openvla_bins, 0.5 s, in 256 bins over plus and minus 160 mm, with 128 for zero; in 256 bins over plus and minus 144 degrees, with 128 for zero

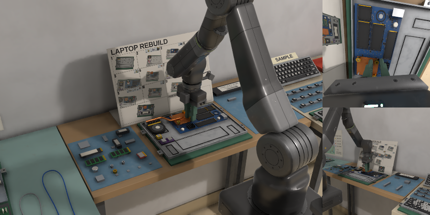R 111 33 1458, 0 85 53, 65 40 -65, 19. Base. Camera 835, -1 -85 -52

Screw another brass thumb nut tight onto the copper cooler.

128 129 127 128 80 98 44 128 128 128
